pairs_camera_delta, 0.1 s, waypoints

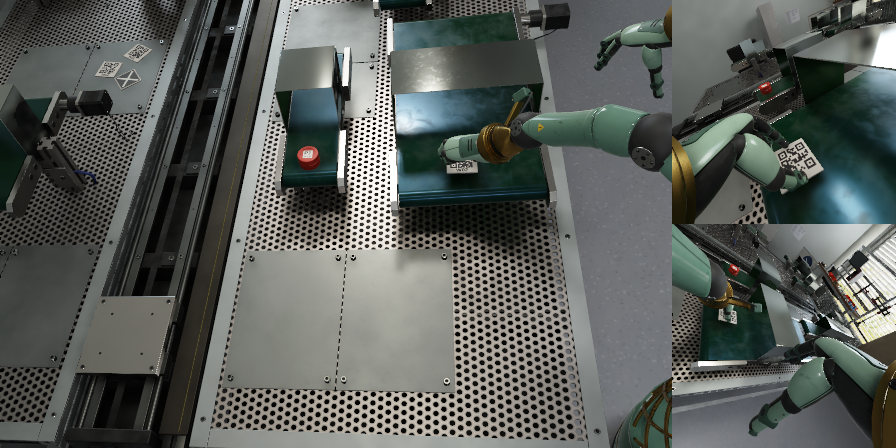R 445 -223 1002, 14 58 80, -64 -56 52, 81, tips 13 -10 103, 18 89 104, 3 90 105. L 222 -117 1176, 16 19 97, 99 -2 -16, 25, tips 13 -12 105, 13 -63 105, 5 -37 55. Camera 1028, -14 -58 -80

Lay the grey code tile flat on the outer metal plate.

R: position x=+0 y=+0 z=-1 rotation rx=+0.0 ry=-0.1 rz=+0.1 | L: position x=-33 y=+31 z=-42 rotation rx=-0.5 ry=-1.9 rz=-2.9 grip=-15 thumb thumb_x=+0 thumb_y=-9 thumb_z=-1 index index_x=+1 index_y=+9 index_z=-1 middle middle_x=+0 middle_y=-1 middle_z=-2
